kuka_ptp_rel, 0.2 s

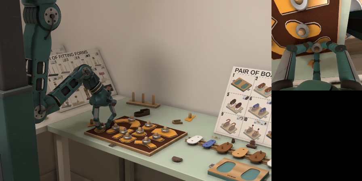R joints 2 -18 137 -24 -85 -146, 307 -50 793, 0 0 -100, -76 65 0, 28, tips 0 -22 153, 19 11 152, -19 11 152. Torso joints 631. Base. Camera -736 -1102 1349, 74 61 -27, 63 -77 -1

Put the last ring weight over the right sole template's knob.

PTP_REL {A1 0.03, A2 -0.05, A3 -0.23, A4 0.01, A5 0.25, A6 0.08}
GRIP(25.7)
SET_thumb({thumb_x 0.0, thumb_y -9.6, thumb_z 3.1})
SET_index({index_x 12.0, index_y 3.0, index_z 5.0})
SET_middle({middle_x -11.6, middle_y 1.5, middle_z 4.5})
